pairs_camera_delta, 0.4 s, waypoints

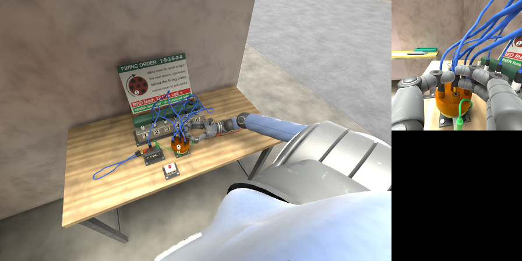R -59 15 966, -98 17 -13, -22 -72 66, 3, tips 0 -15 159, 15 6 162, -15 14 161. Base. Head -38 50. Camera 899, 0 -64 -77

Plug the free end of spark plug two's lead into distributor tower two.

position x=+1 y=+7 z=+7 rotation rx=+4.5 ry=-1.1 rz=+0.9 grip=-3 thumb thumb_x=+0 thumb_y=+18 thumb_z=-12 index index_x=+0 index_y=-17 index_z=-11 middle middle_x=+0 middle_y=-15 middle_z=-8 | base forward=+0 left=+0 turn_left=+0.0
